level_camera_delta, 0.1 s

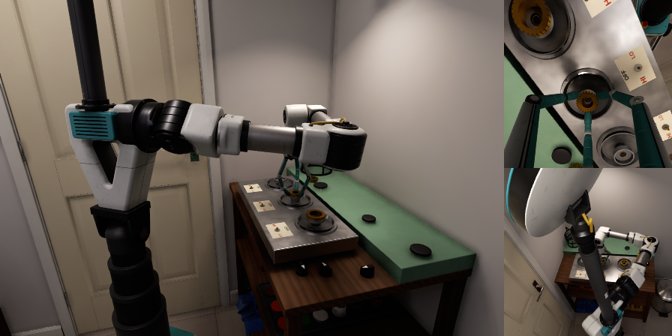R 150 435 987, 2 100 1, -67 1 74, 38, tips 0 -26 199, 20 12 199, -23 13 199. Base. Camera 1335, -1 32 95, 100 3 0

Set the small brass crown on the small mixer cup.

R500500500500500500485t500503500i497498499m504497499 B500500500
